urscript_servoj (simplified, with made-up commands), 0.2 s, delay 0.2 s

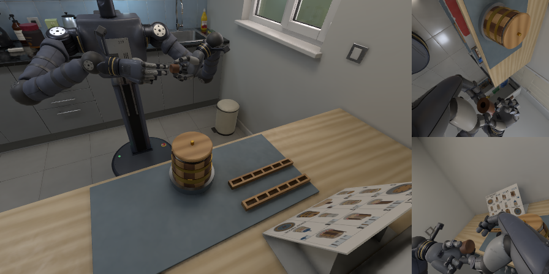R joints 71 26 -60 104 67 -32 83, 531 122 1241, -21 94 -26, 96 25 14, 48, tips 15 15 124, 24 78 126, 6 78 125, -10 40 66, -21 39 60. L joints 39 40 0 109 99 -90 144, 514 187 1224, 24 -95 20, -18 16 97, 25, tips 16 -26 124, 24 -68 125, 6 -64 125, -10 -42 58, -21 -41 53. Torso joints 727. Base. Camera 1220 -19 1530, -67 33 -67, 41 91 5
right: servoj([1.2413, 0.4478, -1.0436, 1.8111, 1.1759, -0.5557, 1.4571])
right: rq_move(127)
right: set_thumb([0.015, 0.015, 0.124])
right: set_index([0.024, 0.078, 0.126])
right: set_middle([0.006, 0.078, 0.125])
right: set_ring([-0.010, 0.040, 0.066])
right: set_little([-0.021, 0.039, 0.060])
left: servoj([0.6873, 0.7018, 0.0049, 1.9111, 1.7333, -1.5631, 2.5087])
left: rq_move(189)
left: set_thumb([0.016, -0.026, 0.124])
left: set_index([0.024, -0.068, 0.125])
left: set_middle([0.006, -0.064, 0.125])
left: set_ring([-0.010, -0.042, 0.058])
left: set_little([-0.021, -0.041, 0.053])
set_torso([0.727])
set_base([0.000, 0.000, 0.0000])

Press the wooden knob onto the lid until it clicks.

right: servoj([1.1801, 0.3640, -1.0294, 1.8019, 1.0096, -0.5471, 1.5577])
right: rq_move(125)
right: set_index([0.024, 0.079, 0.125])
right: set_middle([0.006, 0.079, 0.125])
right: set_little([-0.021, 0.039, 0.059])
left: rq_move(229)
left: set_thumb([0.016, -0.033, 0.122])
left: set_index([0.023, -0.063, 0.124])
left: set_middle([0.006, -0.062, 0.124])
set_base([0.000, 0.000, -0.0003])
